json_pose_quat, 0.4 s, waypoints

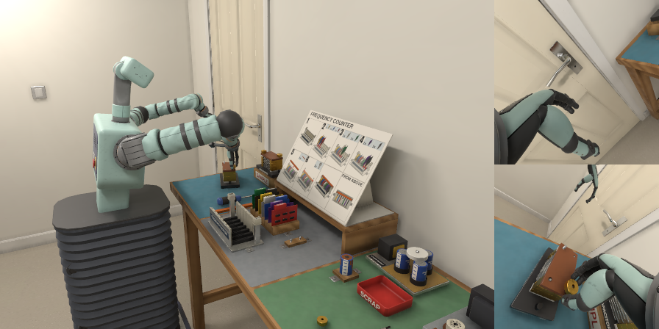R 502 5 96, 0 0 -100, 58 82 0, 28, tips 12 19 105, 18 60 105, 3 60 106. L 562 416 147, 0 0 -100, -100 0 0, 66, tips 13 0 104, 18 -78 105, 3 -79 106. Base. Camera -76 -1472 658, 38 86 -33, 91 -41 -2
{"right": {"position": [0.502, 0.005, 0.096], "rotation": [0.002, 0.304, 0.953, 0.002], "gripper": 0.028, "thumb": [0.012, 0.019, 0.105], "index": [0.018, 0.060, 0.105], "middle": [0.003, 0.060, 0.106]}, "left": {"position": [0.562, 0.416, 0.147], "rotation": [0.000, 0.708, -0.706, 0.002], "gripper": 0.066, "thumb": [0.013, 0.000, 0.104], "index": [0.018, -0.078, 0.105], "middle": [0.003, -0.079, 0.106]}, "base": [0.000, 0.000, 0.000]}

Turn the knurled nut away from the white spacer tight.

{"right": {"rotation": [0.000, 0.307, 0.952, 0.001], "gripper": 0.018, "thumb": [0.012, 0.025, 0.105], "index": [0.018, 0.055, 0.105], "middle": [0.004, 0.054, 0.106]}, "left": {"rotation": [0.000, 0.708, -0.706, 0.001], "middle": [0.003, -0.078, 0.106]}}
